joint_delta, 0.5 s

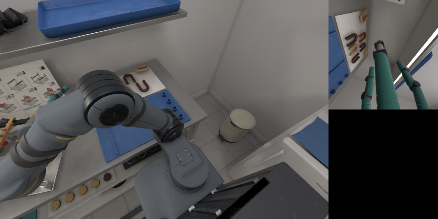R joints 0 -94 24 97 -104 122 -65, 456 272 285, 90 -31 -32, 43 76 48, 81. Torso joints 703. Base. Camera 3 131 667, 51 -29 -81, -50 -87 0

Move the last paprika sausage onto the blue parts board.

R498502502498499501499500 B499384500
